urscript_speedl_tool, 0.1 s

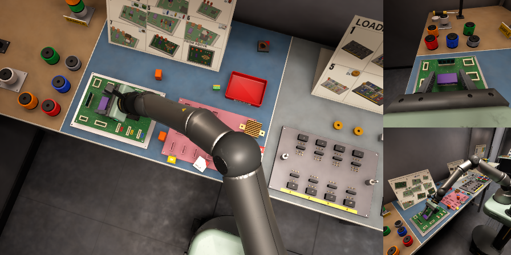R -296 1002 342, -77 59 23, 29 0 96, 59. Base. Camera 1048, 0 97 25, 100 0 0

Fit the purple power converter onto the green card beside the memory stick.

speedl(in_tool([0.008, -0.002, 0.001, -0.02, -0.03, -0.01]), a=5)
rq_move(106)
set_base([0.000, 0.000, 0.00])
